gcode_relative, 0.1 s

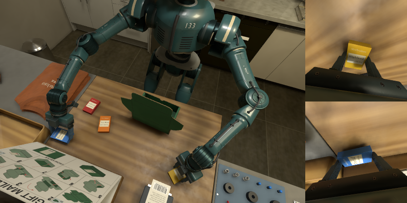R 693 -320 836, 47 7 -88, -13 99 0, 89. L 608 267 820, 19 -15 -97, 62 79 1, 55. Base. Camera 785 167 1594, -51 -19 -84, -42 91 5

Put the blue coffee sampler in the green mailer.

T1 G91 G1 X-8.1 Y3.5 Z25.2 A0.0 B0.0 C0.0 S86.7
T2 G91 G1 X0.0 Y0.0 Z0.0 A0.0 B0.0 C0.0 S52.6
